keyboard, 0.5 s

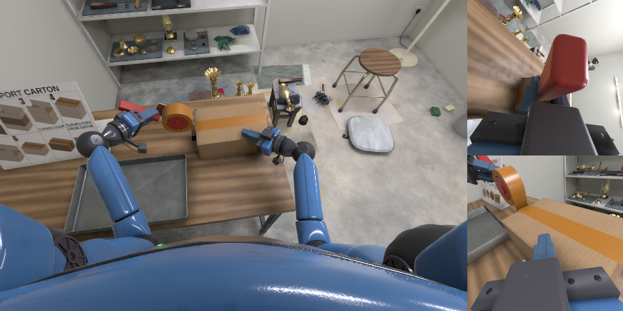R 46 665 451, -82 25 51, 52 -1 85, 0. L -286 589 479, 43 41 80, 60 -79 8, 27. Base. Head 0 62. Camera 806, 0 88 47, 100 0 0

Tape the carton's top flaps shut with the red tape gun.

L> a4 f6 s2 k1 j6 x27
